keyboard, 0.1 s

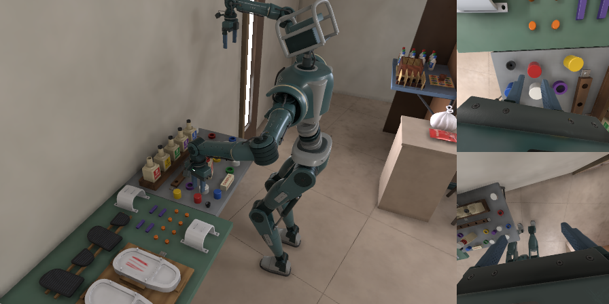R 14 522 1763, 0 100 0, 42 0 91, 110. L -118 907 1011, -2 100 -1, -77 -1 64, 34. Base. Camera 985, 1 58 81, 100 -1 0

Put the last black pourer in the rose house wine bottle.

L> d11 f7 s12
